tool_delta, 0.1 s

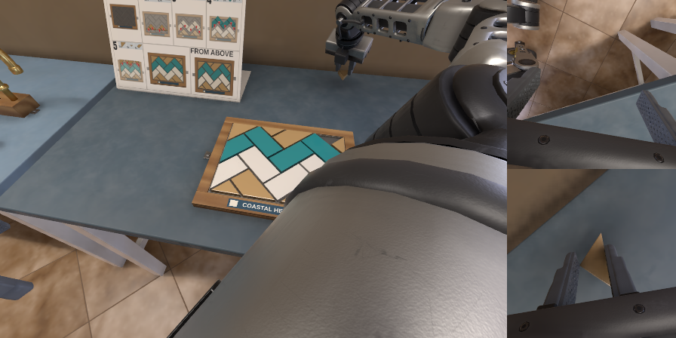R 292 345 668, 30 86 40, 80 0 -60, 30. L -344 306 82, 0 100 0, -73 0 68, 110. Base. Head -49 53. Camera 405, 0 80 61, 100 0 0

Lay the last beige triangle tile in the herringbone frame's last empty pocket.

R459515477519500467470 L500500500500500500501 B500500500
